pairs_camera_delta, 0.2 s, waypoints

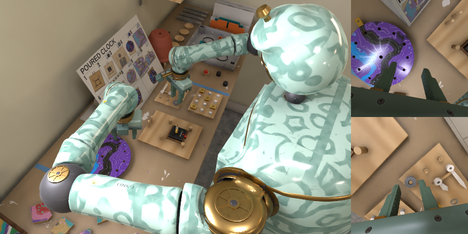R 5 -82 1159, -8 66 75, -61 -63 49, 36. L -168 61 914, -11 54 83, 99 -1 14, 50. Base. Camera 867, 9 -66 -75

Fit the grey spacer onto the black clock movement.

R: position x=+0 y=+0 z=+0 | L: position x=-29 y=+11 z=-13 rotation rx=+0.2 ry=+6.2 rz=+7.2
